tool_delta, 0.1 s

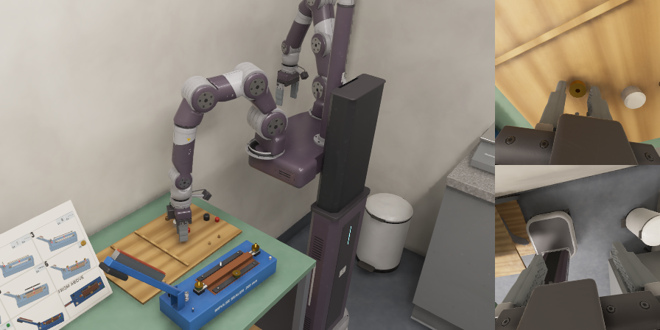R 206 874 2012, 0 100 0, 63 0 77, 94. L -164 1090 1357, 1 100 0, -29 0 96, 32. Base. Camera 1127, 2 51 86, 100 -5 0

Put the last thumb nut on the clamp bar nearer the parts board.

R500500500 L500500506500500500500 B500500500
